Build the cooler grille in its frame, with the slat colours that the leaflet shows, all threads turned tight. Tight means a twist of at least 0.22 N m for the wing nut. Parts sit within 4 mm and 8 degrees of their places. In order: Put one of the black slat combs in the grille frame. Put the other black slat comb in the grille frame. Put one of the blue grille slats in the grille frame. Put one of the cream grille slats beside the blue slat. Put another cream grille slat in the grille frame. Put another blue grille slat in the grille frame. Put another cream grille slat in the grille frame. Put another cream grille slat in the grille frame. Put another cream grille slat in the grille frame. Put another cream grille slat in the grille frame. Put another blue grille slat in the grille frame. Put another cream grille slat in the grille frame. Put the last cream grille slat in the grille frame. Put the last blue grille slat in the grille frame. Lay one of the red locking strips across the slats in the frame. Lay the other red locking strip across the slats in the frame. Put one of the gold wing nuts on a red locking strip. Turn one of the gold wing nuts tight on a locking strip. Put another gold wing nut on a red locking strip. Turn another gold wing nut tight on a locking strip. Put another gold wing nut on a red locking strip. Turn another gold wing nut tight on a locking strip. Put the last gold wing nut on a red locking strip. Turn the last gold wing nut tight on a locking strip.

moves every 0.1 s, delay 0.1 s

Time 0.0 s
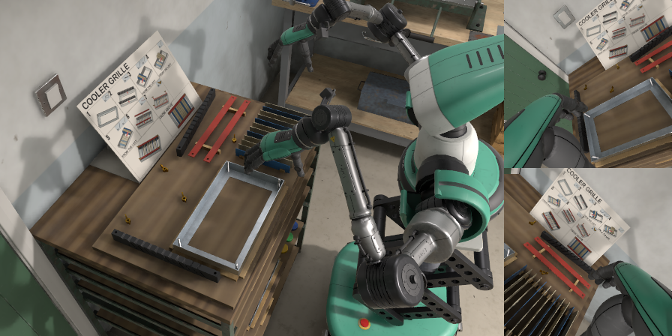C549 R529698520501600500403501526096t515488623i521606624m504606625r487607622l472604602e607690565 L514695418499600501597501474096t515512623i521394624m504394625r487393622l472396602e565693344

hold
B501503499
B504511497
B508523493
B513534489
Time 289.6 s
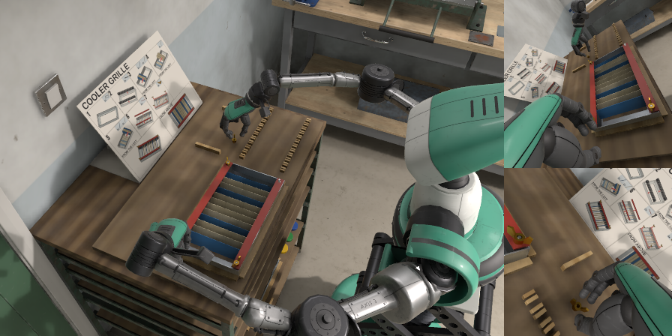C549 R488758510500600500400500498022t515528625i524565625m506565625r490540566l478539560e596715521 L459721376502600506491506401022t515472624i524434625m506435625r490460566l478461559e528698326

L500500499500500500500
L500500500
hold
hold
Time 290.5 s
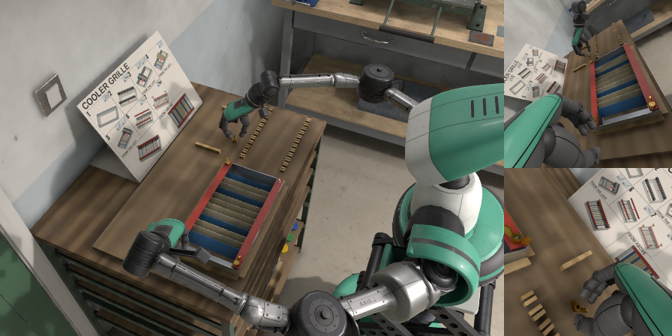C549 R487760510500600500400500499022t515528625i524565625m506565625r490540566l478539560e595716520 L459721376502600506491506401022t515472624i524434625m506435625r490460566l478461559e528698326

R498511500
R500510500
R500506500
R501503500
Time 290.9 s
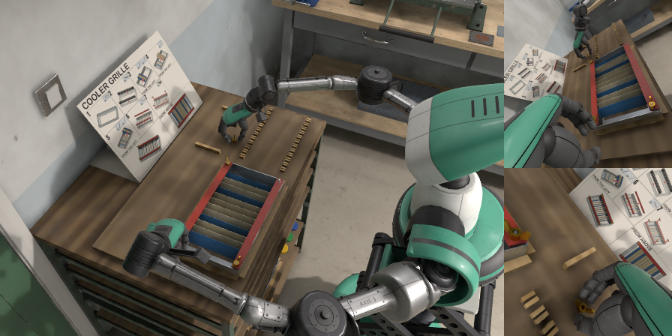C549 R487764510501600500400501501022t515528625i524565625m506565625r490540566l478539560e594716520 L459721376502600506491506401022t515472624i524434625m506435625r490460566l478461559e528698326

hold
Rt500504500i500497500m500498501
Rt500506500i500495500m500496501
Ri500495500m500495500
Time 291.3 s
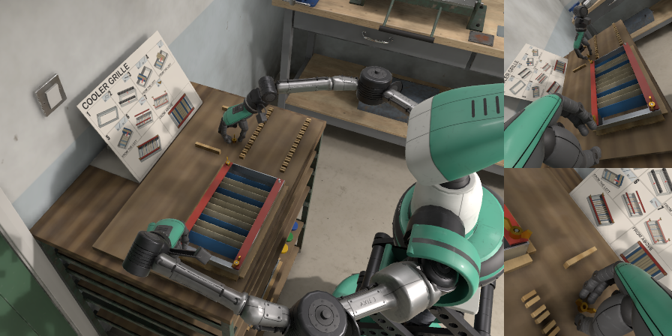C549 R487764510500600500400500501021t515529625i524565625m506565625r490540566l478539560e594717520 L459721376502600506491506401022t515472624i524434625m506435625r490460566l478461559e528698326

R500502500t500506500i500494500m500494500
Rt500506500i500495500m500494500
Rt500506500i500494500m500494500
Rt500503499i500494500m500499500
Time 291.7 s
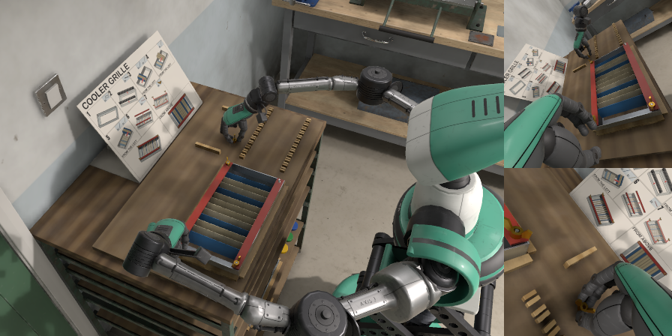C549 R487764510500600500400501501009t515534625i524558626m507558626r490540566l478539560e594717520 L459721376502600506491506401022t515472624i524434625m506435625r490460566l478461559e528698326

Rt500507498i499498499m500498499
Rt501511496i498497498m499496497r500500498l501500498
Rt501513496m499495497r500500497
Ri499496498r500500497l501500497
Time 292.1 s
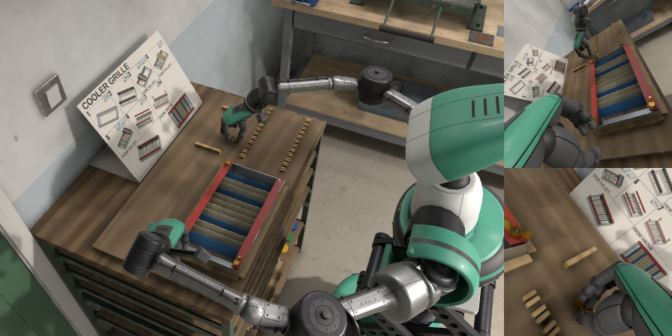C549 R487764510501600500400501501006t515535625i524556626m506556625r490540565l479539559e594717520 L459721376502600506491506401022t515472624i524434625m506435625r490460566l478461559e528698326

Rm500496499r500500497
Rr500500497l501500498
Rr500500497l501500498
hold
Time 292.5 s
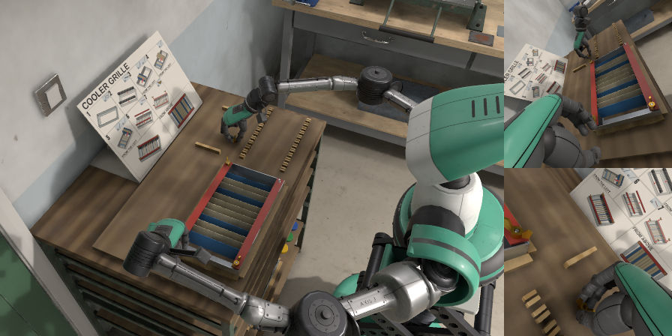C549 R487764510501600500400501501006t515536625i524557625m506556626r490540562l479539556e594717520 L459721376502600506491506401022t515472624i524434625m506435625r490460566l478461559e528698326

R500501500m500496498r500500497l500500498
R500497500
R500492499r500501497l500500498
R504485493t500509497l500501498 L500499500
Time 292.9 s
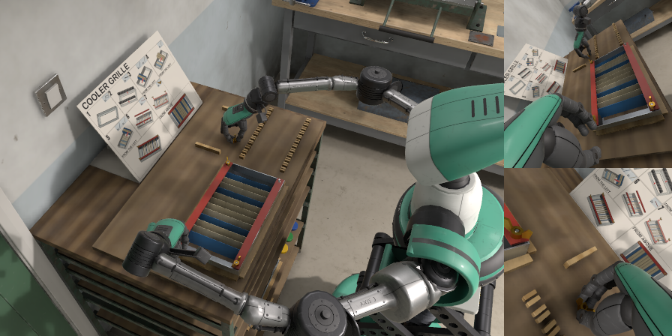C549 R487763510501600500400501501006t515536625i524557625m506557626r491540558l479540553e594716520 L459721376502600506491506401022t515472624i524434625m506435625r490460566l478461559e528698326

R510480485500499501500t500507498i499496499m500497499r499502499l500501499
R518481473500497501500l500501500
R525485463500497500500t500508498
R529489456500496499500t500509498i499495499m500496498e516492509
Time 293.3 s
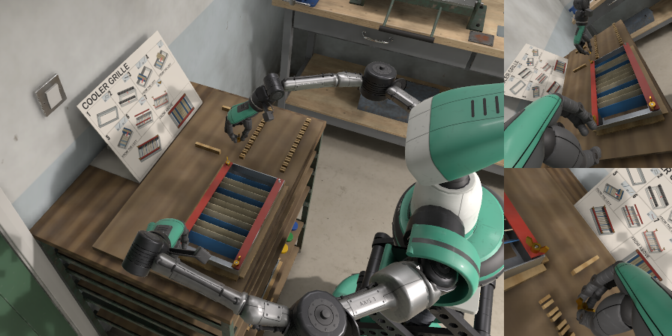C549 R493756500500600500400500498006t515536625i524557626m506557626r490542557l478541552e599714523 L459721376502600506491506401022t515472624i524434625m506435625r490460566l478461559e528698326

R530490455500496499500t500510497i499495498m500495497r500501500
R530491455500496500500i499494498r500501499l500501499
R530491455500496500500
R531490454500496499500m500496498
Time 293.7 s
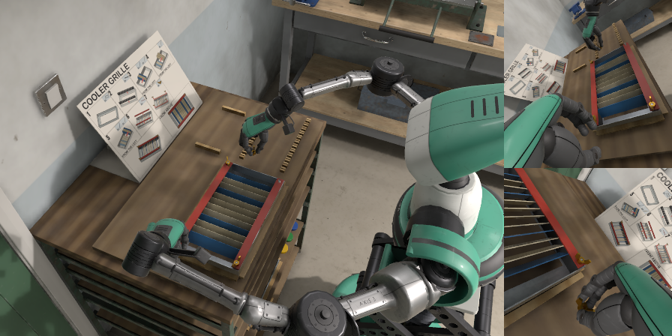C549 R504753484499600500400499493006t515536625i524557626m506556625r490542557l478541552e603712525 L459721376502600506491506401022t515472624i524434625m506435625r490460566l478461559e528698326

R530490455499496499500t501510497e501492500
R529491456499496499500
R527493459500497499500
R521496469500498499500
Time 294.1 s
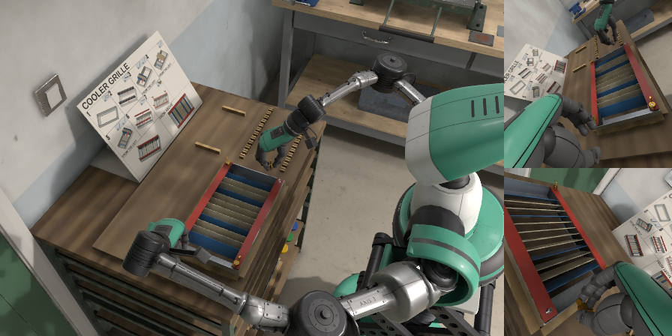C549 R517749465500600500401500487006t515536625i524557626m507557625r490543556l478542551e604709526 L459721376502600506491506401022t515472624i524434625m506435625r490460566l478461559e528698326

R513498480500498500500
R506499490
Rt501508498i499496498m499497499
Rr500500501l501499501
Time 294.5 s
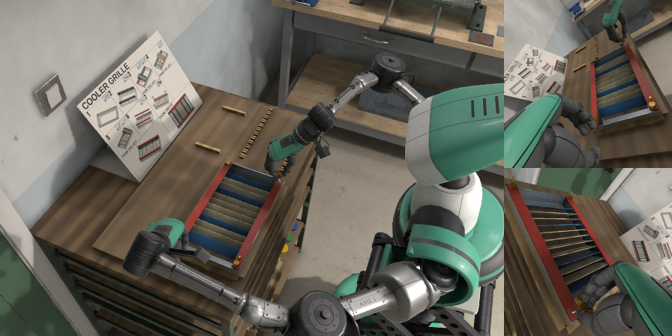C549 R522748458500600500401500486006t515536625i524557626m507557625r490543556l478542551e602709525 L459721376502600506491506401022t515472624i524434625m506435625r490460566l478461559e528698326

hold
Rr500500501
hold
R501501500
R502502500
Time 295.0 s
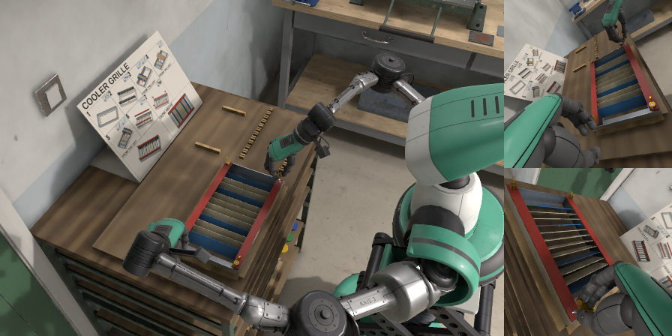C549 R522748458500600500401500485006t515536625i524557625m506557625r490542558l479541552e602709525 L459721376502600506491506401022t515472624i524434625m506435625r490460566l478461559e528698326

R502503500
R501505500
R501506500
R501505500
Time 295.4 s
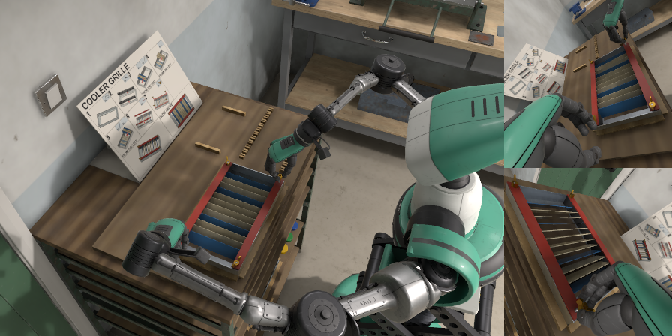C549 R522750458500600500401500485006t515536625i524557625m506557625r490542558l479541552e603709525 L459721376502600506491506401022t515472624i524434625m506435625r490460566l478461559e528698326

R500504500
R499504500
R499504500
R500504500
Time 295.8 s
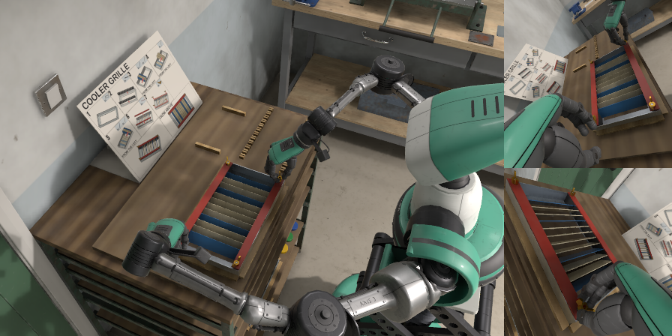C549 R522752458500600500401500485006t515536625i524557625m506557625r490542558l479541552e603710525 L459721376502600506491506401022t515472624i524434625m506435625r490460566l478461559e528698326

hold
hold
hold
hold
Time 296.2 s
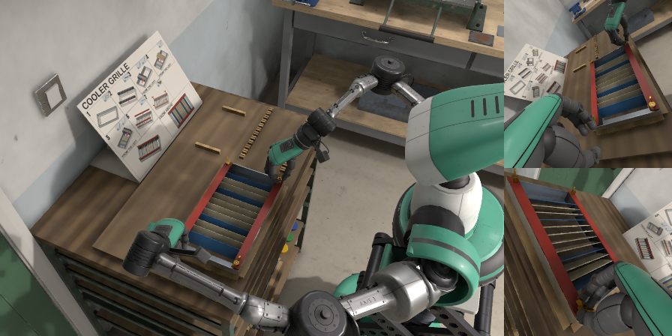C549 R522753458500600500401500485006t515536625i524557625m506557625r490542558l479541552e603711525 L459721376502600506491506401022t515472624i524434625m506435625r490460566l478461559e528698326

hold
hold
R500500499
hold
hold
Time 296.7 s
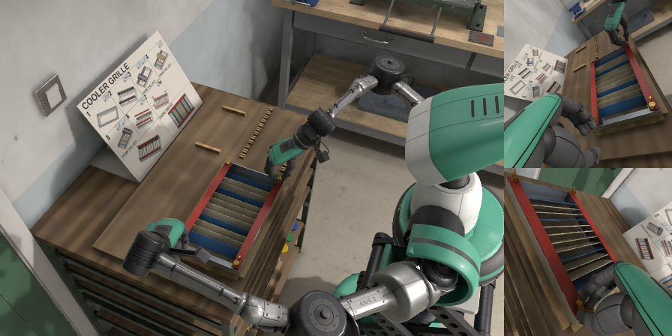C549 R522753458500600500401500486006t515536625i524557625m506557625r490542558l479541552e603711525 L459721376502600506491506401022t515472624i524434625m506435625r490460566l478461559e528698326

hold
Rt501504499i499498499m500498499
R501500499t501500500i500500501m500499500
Rt500499500i500501500m500501500
R502500499t500499500i500502500m500502500
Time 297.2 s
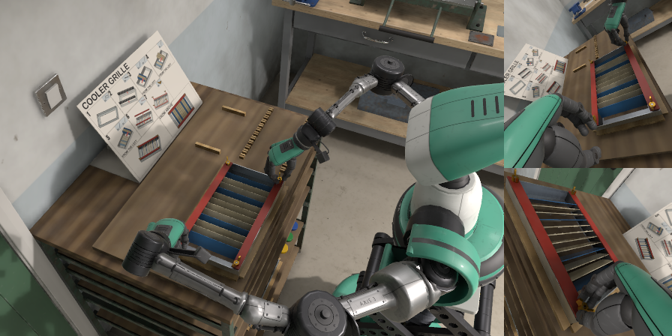C549 R522753458500600500401500486008t515535625i524558626m506558626r490542558l479541552e603711525 L459721376502600506491506401022t515472624i524434625m506435625r490460566l478461559e528698326

R502499500t500498499i500502499m500502499
R502498503t500497500i500503500m500503500
R503497509t500492500i500508500m500508500r500499502l500499502
R505497515t500490500i500511500m500512500r500498504l500499503
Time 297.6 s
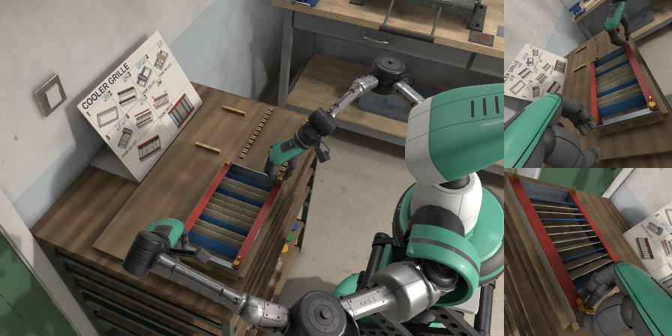C549 R522753459500600500401500485014t515532625i524561625m506561626r490542558l479541552e603711525 L459721376502600506491506401022t515472624i524434625m506435625r490460566l478461559e528698326

R511498517i500510500m500508500r500497504e519497508
R518499514i499507500r500498503
R522497507i500502500r500500502l500500502
R522496499r500500502
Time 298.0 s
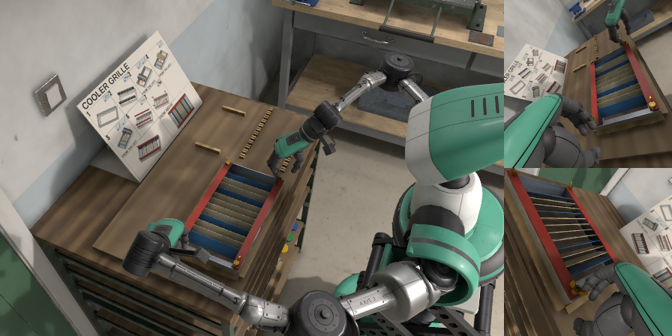C549 R527752465500600500401500486036t515523625i524578626m506571626r490539562l478540555e610710528 L459721376502600506491506401022t515472624i524434625m506435625r490460566l478461559e528697326

R512491492500499499500i499492499r500500502
R500487487500497499500i499490499r500500502l500500502
R488488481500494500500i500493499
R483494476500492500500i501497500r500501501
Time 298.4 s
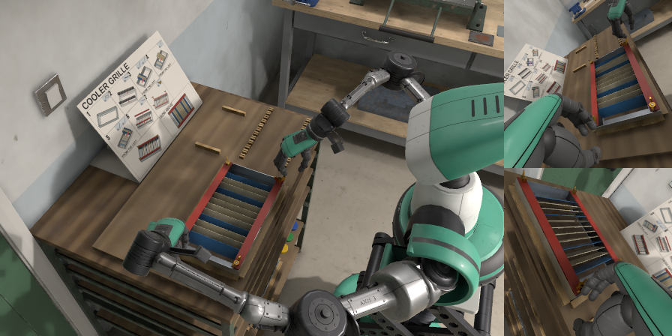C549 R530748460500600500402500482033t515523625i523570625m506571626r490540565l478540558e610709528 L459721376502600506491506401022t515472624i524434625m506435625r490460566l478461559e528697326

R484503477500491500500i501500500r500501501l501500501
R489510483499491500500
R494513496499491500500
R497512510500491500500l500499501e509504505
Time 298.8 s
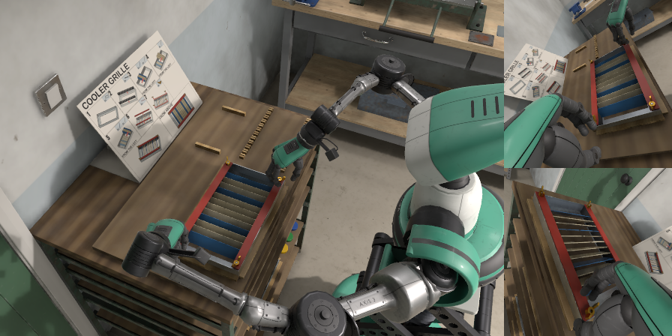C549 R525750453501600500404501471032t515523625i524570625m506571626r490540566l479540559e603710525 L459721376502600506491506401022t515472624i524434625m506435625r490460566l478461559e528698326

R497506523
R497500530500498501500
R502498529
R511498523m500497499
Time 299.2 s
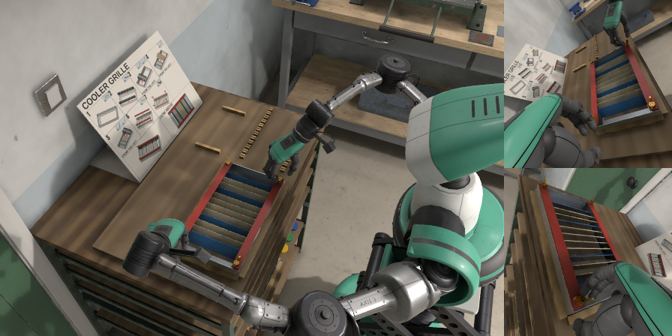C549 R523752462500600500407500464034t515523625i524571625m506572626r490540566l478539560e608711527 L459721376502600506491506401022t515472624i524434625m506435625r490460566l478461559e528697326

R519498512
R521496503i498494500m500499500
R514491493500499499500i498492500
R503487486500497499500i499493499
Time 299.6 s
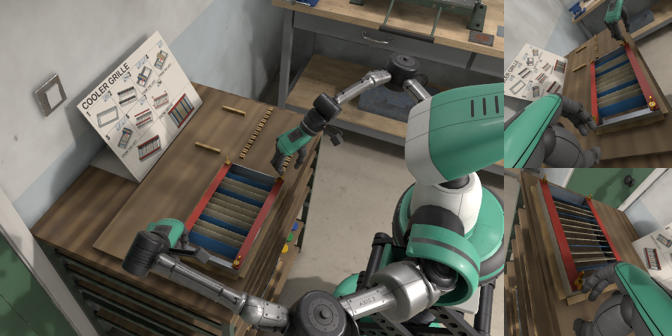C549 R530751466500600500406500465033t515523625i524573626m506570625r490540566l478539560e616712530 L459721376502600506491506401022t515472624i524434625m506435625r490460566l478461559e528698326

R492488478500494500500i500496499
R487494474500492500500i501500500e476495492
R489503475500491500500i501502501
R493510481500491500500
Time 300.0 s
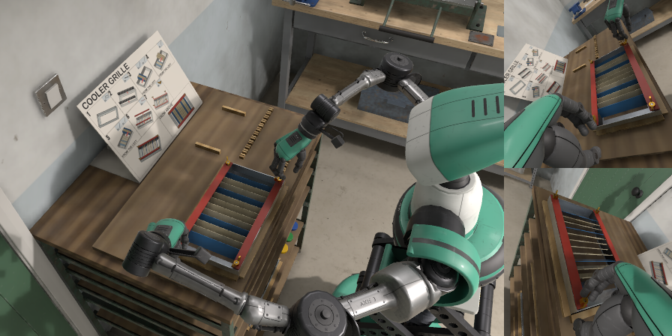C549 R527748458501600500410501457031t515523625i523568625m506570626r490540566l478539560e610710528 L459721376502600506491506401022t515472624i524434625m506435625r490460566l478461559e528698326

R496513494500491500500i500502500
R495512509500492500500
R492507522499495500500
R490501529
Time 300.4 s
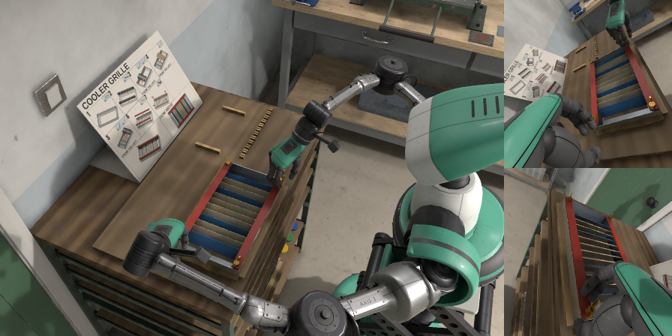C549 R524753457501600500416501446032t515523625i524570626m506570626r490540566l478539560e606712527 L459721376502600506491506401022t515472624i524434625m506435625r490460566l478461559e528698326

R496498530
R506498525m500499499
R516498515
R520496506i499494499
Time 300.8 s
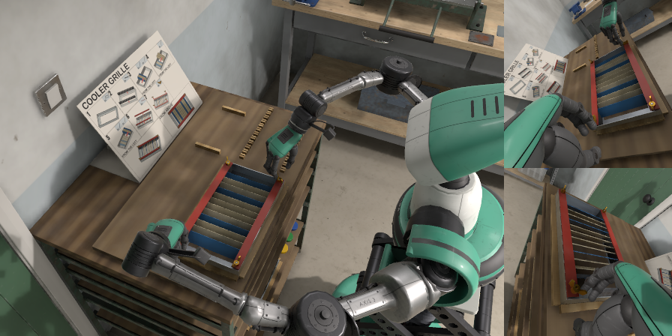C549 R524752467500600499416500445035t515523625i524576626m506570625r490540566l478539560e611713529 L459721376502600506491506401022t515472624i524434625m506435625r490460566l478461559e528698326

R515491496501499500500i499492499
R506487487500497500500i500492499
R497488477500494500500i500496499e483493495
R493494472500492500500i500499500e477494492
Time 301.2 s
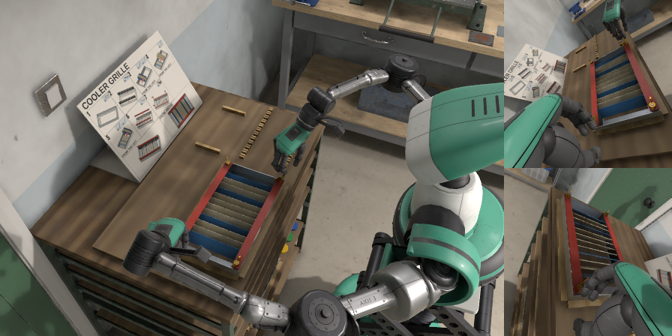C549 R528748463500600500418500442031t515523625i524567625m506570625r490540566l478539560e613712529 L459721376502600506491506401022t515472624i524434625m506435625r490460566l478461559e528698326

R494503473500491500500i500502500
R497509479500491500500i500503501
R497513493500491500500
R495512505500492500500i500501500
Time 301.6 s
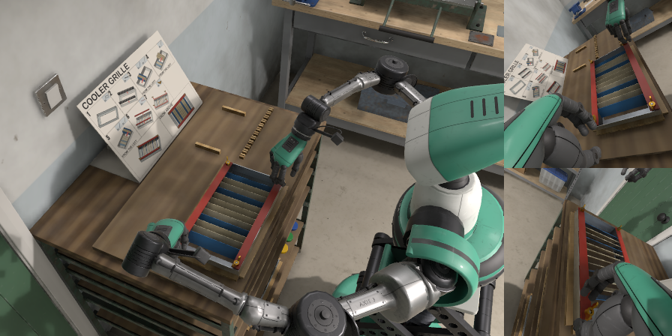C549 R526750455501600500425500433032t515523625i523570626m506570625r490540566l478539560e606712527 L459721376502600506491506401022t515472624i524434625m506435625r490460566l478461559e528698326

R496508508499495500500
R498503504
hold
hold
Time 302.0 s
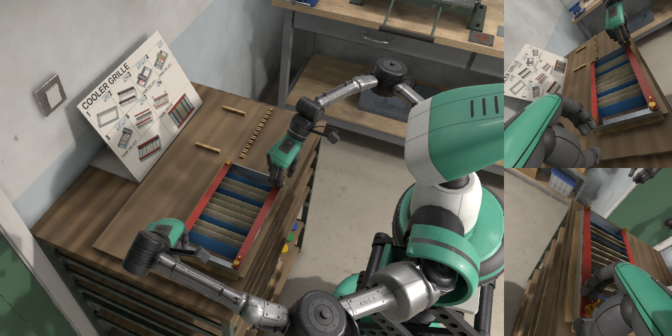C549 R525753457500600499430500429032t515523625i523570625m506570625r490540566l478539560e606714527 L459721376502600506491506401022t515472624i524434625m506435625r490460566l478461559e528698326

R492499512501500501500
R486498524
R490498529
R501498526
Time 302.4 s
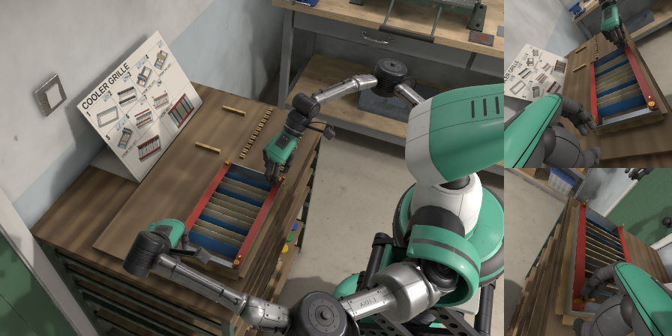C549 R521753463500600500430500429033t515523625i523570625m507572625r490540566l478539560e606715527 L459721376502600506491506401022t515472624i524434625m506435625r490460566l478461559e528698326

R512498518
R518496511i499494499
R515491499500498500500i499491499
R509487488500497500500i500491499
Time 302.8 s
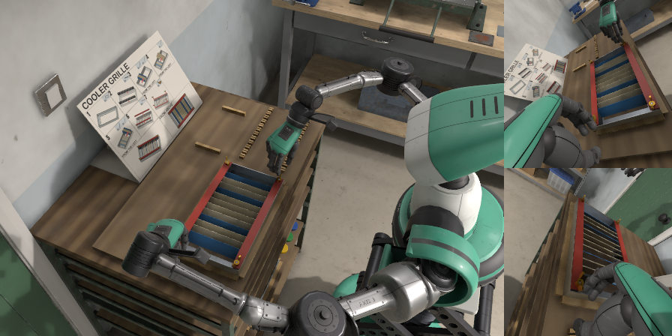C549 R526751469499600500430499429033t515523625i523572625m506571625r490540566l478539560e613715529 L459721376502600506491506401022t515472624i524434625m506435625r490460566l478461559e528698326

R502488477500494500500e487492495
R500494471500492499500i501500500
R500503472500491499500i500502500
R502511479500491500500i500503500
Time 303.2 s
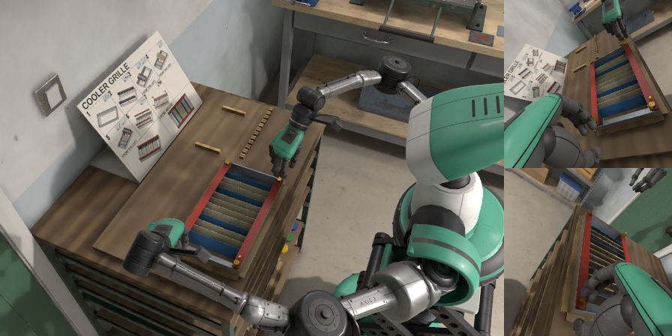C549 R527749459500600500437500422032t515523625i524568625m506571625r490540566l478539560e607713527 L459721376502600506491506401022t515472624i524434625m506435625r490460566l478461559e528697326

R498513493500491500500
R492512506500491500500
R483506516
R479501521
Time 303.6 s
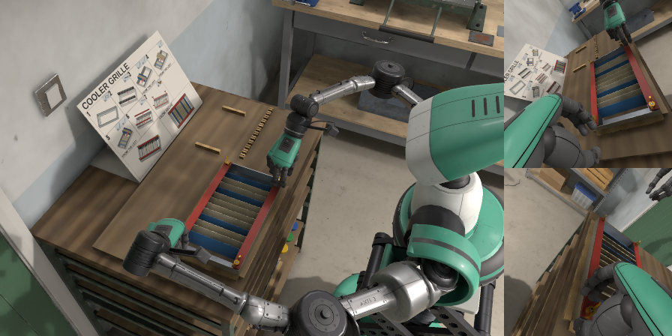C549 R525753458500600500446500416033t515523625i524570625m506571625r490540566l478539560e604715526 L459721376502600506491506401022t515472624i524434625m506435625r490460566l478461559e528697326

R485498524
R496498525
R508497521
R515496515i499495500
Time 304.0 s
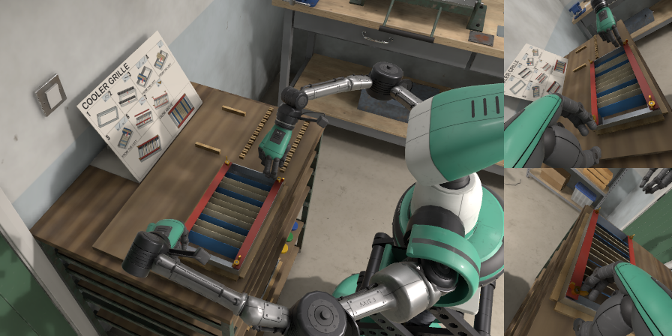C549 R520752467500600500447500415035t515523625i525576626m506571625r490540566l478539560e604716525 L459721376502600506491506401022t515472624i524434625m506435625r490460566l478461559e528697326

R515491503500499500500i499492499
R511487490500497500500i499491499e501492501
R508489478500494500500i500494499
R507495471500492500500
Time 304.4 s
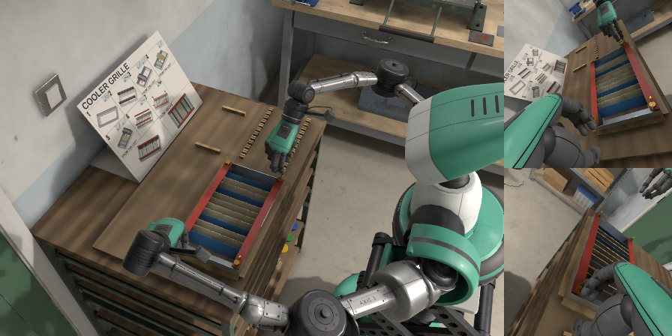C549 R525749467500600500449500414032t515523625i523568625m506571625r490540566l478539560e608715527 L459721376502600506491506401022t515472624i524434625m506435625r490460566l478461559e528698326

R507503473500491500500i501502500
R506509481500491500500
R500513493500491500500i500503501
R491512503500491500500
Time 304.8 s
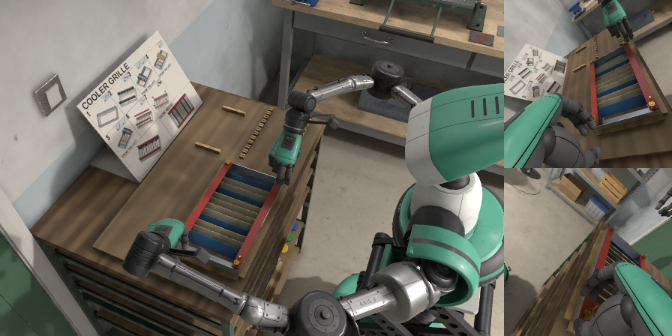C549 R527751457499600500460500408032t515523625i524569625m506571625r490540566l478539560e604715525 L459721376502600506491506401022t515472624i524434625m506435625r490460566l478461559e528698326

R480506511
R474501516
R480498521500500500500
R491498523e501497501
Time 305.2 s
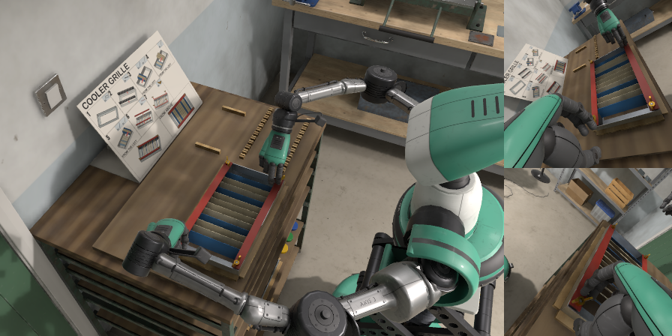C549 R519753462500600500466500406033t515523625i524571626m507571625r490540566l478539560e598718523 L459721376502600506491506401022t515472624i524434625m506435625r490460566l478461559e528698326

R504497522e510496506
R512496518i499495499
R514491506500499500500i499492498
R513488493500497500500i500491498
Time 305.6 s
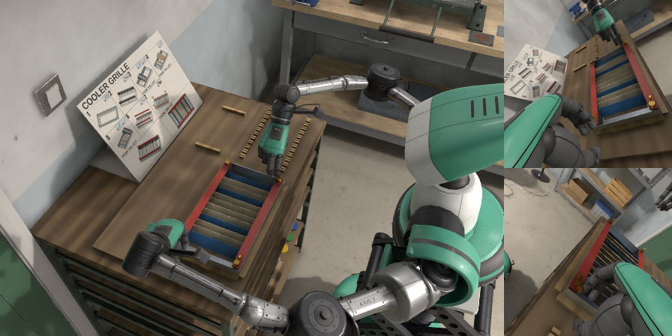C549 R520752470499600500466500406035t515523625i523575626m506571625r490540566l478539560e601717524 L459721376502600506491506401022t515472624i524434625m506435625r490460566l478461559e528697326

R512488480500494500500i500494499
R512494473500492500500i501498500
R512502476500491500500i500502501
R510510482500491500500i500503501
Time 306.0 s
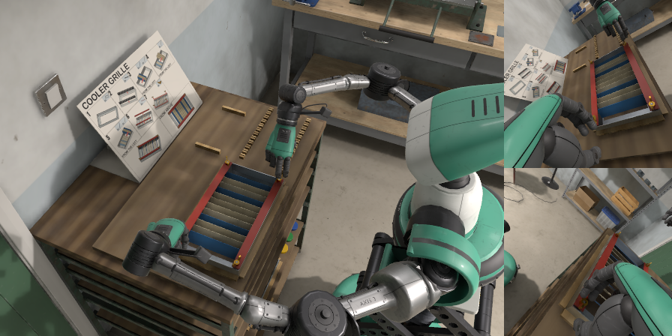C549 R525748462499600500474500403031t515523625i523567625m506571625r490540566l478539560e601716524 L459721376502600506491506401022t515472624i524434625m506435625r490460566l478461559e528698326

R502513492500491500500
R491512501500492499500
R478506507500495499500i500501500e482499489
R471501510500498500500
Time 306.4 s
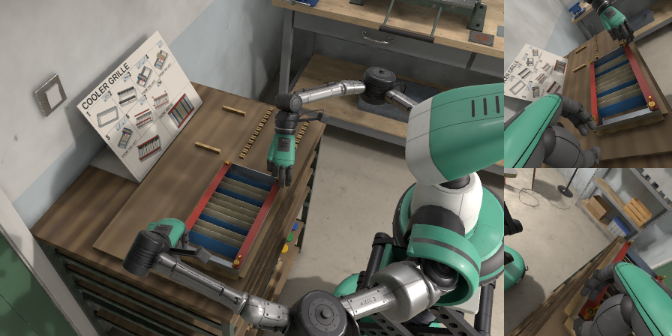C549 R523753460500600500487500401032t515523625i523570626m506571625r490540566l478539560e596718521 L459721376502600506491506401022t515472624i524434625m506435625r490460566l478461559e528698326

R476498516
R487498521
R500498522
R508497520i499496499
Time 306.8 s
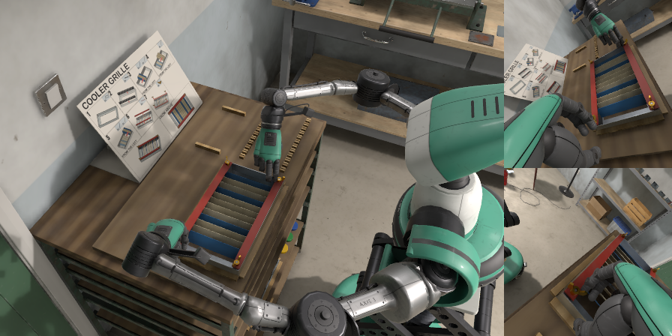C549 R516753465500600500487500401035t515523625i524575626m506571625r490540566l478539560e592718518 L459721376502600506491506401022t515472624i524434625m506435625r490460566l478461559e528698326

R508498513i500493499
Ri500492499
Ri500494499
Ri500495499
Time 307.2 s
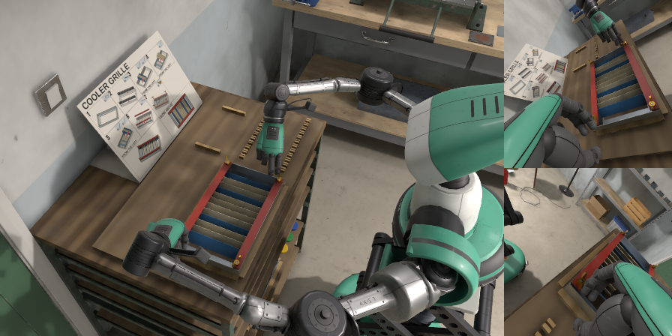C549 R518752470499600500487500401033t515523625i523570625m506571625r490540566l478539560e595718520 L459721376502600506491506401022t515472624i524434625m506435625r490460566l478461559e528698326

R502498500
R505493497500498500500
R509488492500497500500i501500500
R514489484500494500500i501503500
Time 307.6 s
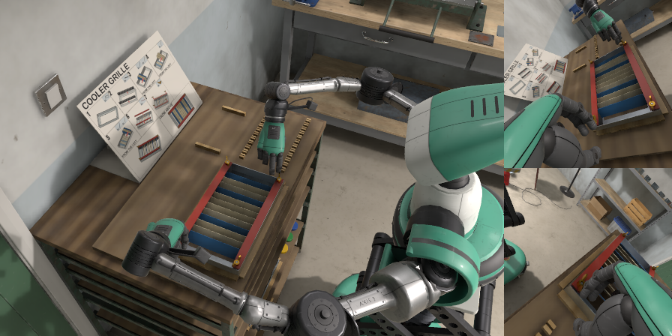C549 R519751469500600500488500401030t515523625i523566624m506571625r490540566l478539560e595717521 L459721376502600506491506401022t515472624i524434625m506435625r490460566l478461559e528698326

R517494478500492500500i500504501e500496500
R517503479500491500500
R514509485500491500500
R503514493500491499500i500501500
